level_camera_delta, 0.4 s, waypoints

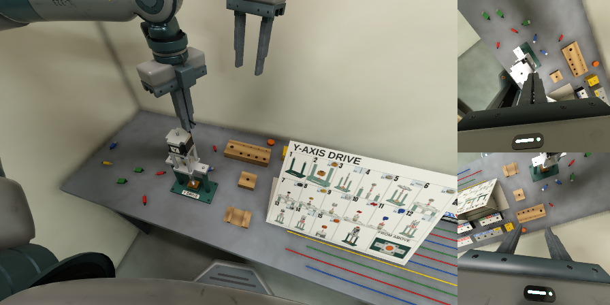R 56 210 490, -1 100 -1, -73 0 69, 60. L -108 299 345, 0 100 0, 67 0 75, 3. Base. Head 9 50. Camera 1397, 0 77 64, 100 0 0

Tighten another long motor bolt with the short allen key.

R500500500 L502501500500621500497 B500500500 E500499
